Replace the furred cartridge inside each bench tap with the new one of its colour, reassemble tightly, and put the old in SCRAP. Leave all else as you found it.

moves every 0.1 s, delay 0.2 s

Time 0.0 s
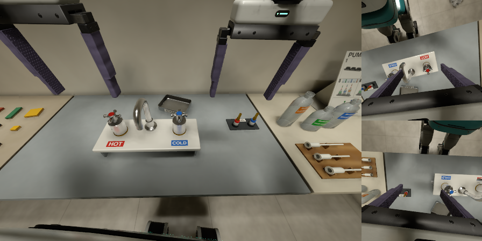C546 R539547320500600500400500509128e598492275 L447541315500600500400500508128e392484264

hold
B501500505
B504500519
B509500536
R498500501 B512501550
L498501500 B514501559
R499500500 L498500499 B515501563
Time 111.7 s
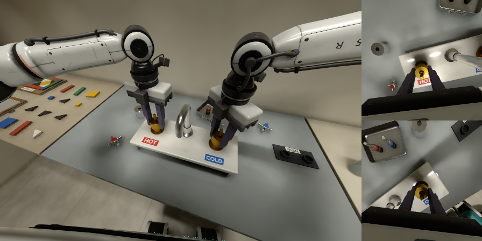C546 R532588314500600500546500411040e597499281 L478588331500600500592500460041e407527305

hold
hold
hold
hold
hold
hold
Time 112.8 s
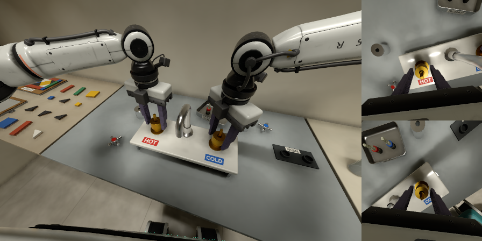C546 R532587314500600500543500410057e597499281 L478587331500600500592500460057e407527305

R500465500500510500509 L500468500500491500509e504481498
R501467501500510500500 L500468500500491500500
R504476503500510500500 L499474501500491500500
R512489510500510500500 L494485508499491501500
R522498517499511500500 L489495515499491501500
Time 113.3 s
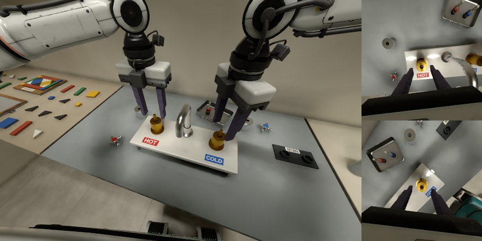C546 R533571314500600500524500403066e597492276 L477572331500600501598500478066e408518304

R530506524499511500500 L482503525500491500500
R535510528500510500500 L476509532500491500500
R537512530501510500500 L474513534500491500500
R538514530500510500500 L473515534501491500500
R538516530500510499500e505510503 L473516535501491500500e497506500
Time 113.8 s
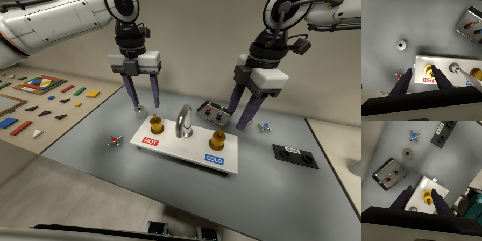C546 R548573326499600500505500400066e602496275 L468573344500600499600500494066e407520303

R537517529501510499500 L474518535501491500500e501505502
R535519529501510499500 L476520533501491500500
R533522527501510500500 L478523530501491501500
R526525521500510500500 L483527523501491501500
R519527515500509499500e504521507 L489527514501491500500
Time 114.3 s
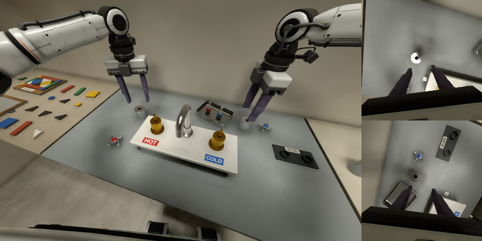C546 R568583342500600499485499401066e605503278 L454583362500600500599500512066e407525304

R509523508501507499500e505519505 L495522507500494500500
R503517502 L498515502500497500500
R500508500501501500500 L501507500
hold
hold
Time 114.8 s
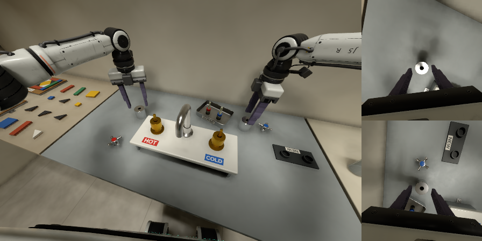C546 R575595347500600500474500404066e607512281 L450595368500600500597500523066e408530306

R500505500 L500505500
R500511500 L500511500
R500519500 L500520500
R500525500 L500524500
R500522500 L499521500
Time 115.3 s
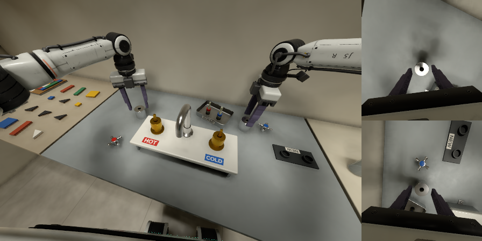C546 R575598348500600500473500404066e607513281 L450598368500600500597500523066e408532306

R500514500 L500514501e500503500
R500506500 L500507500
hold
hold
R500500500500500500470 L500500500500500500469
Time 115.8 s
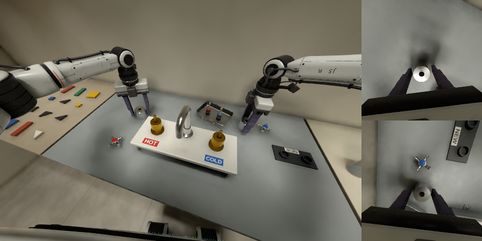C546 R575608348500600500473500404066e607518283 L450608368500600500597500523066e408536306

hold
hold
hold
hold
hold
